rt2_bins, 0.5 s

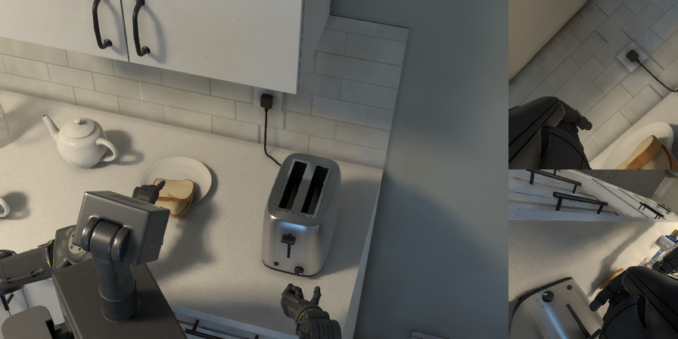R 484 53 1054, 75 62 -23, -65 62 -43, 25, tips 12 13 105, 13 65 105, 6 37 62, -9 34 56, -18 33 50. L 316 512 1009, 48 48 -73, -52 -52 -68, 54, tips 13 7 104, 12 -84 105, 5 -37 63, -9 -34 56, -18 -33 50. Camera -126 -798 2490, 34 62 -71, 88 -48 1

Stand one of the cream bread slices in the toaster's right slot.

0 128 128 128 128 128 128 175 128 128 128 128 128 128 128 128 128 128 128 128 128 128 128 128 128 128 128 128 128 179 128 114 128 128 140 128 128 128 128 128 128 128 128 128 128
